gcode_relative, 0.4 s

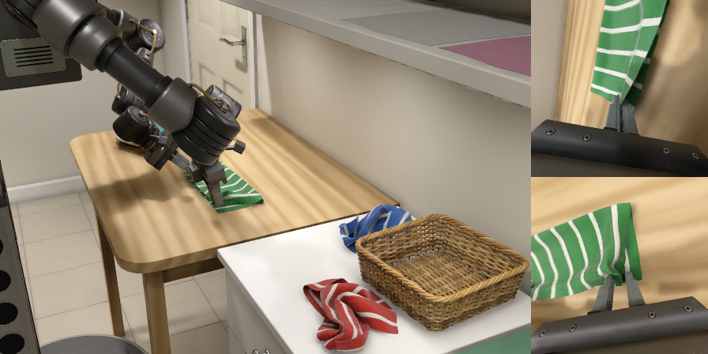R 415 -155 25, 21 16 -97, 1 -99 -16, 21. L 419 66 24, 70 -10 -71, -71 -4 -70, 2. Camera -36 -1467 691, 37 83 -40, 91 -42 -2

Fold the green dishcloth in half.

T1 G91 G1 X-0.1 Y-0.6 Z0.4 A0.0 B0.0 C0.0 S45.1
T2 G91 G1 X0.0 Y0.0 Z0.0 A0.0 B-0.2 C0.0 S0.4
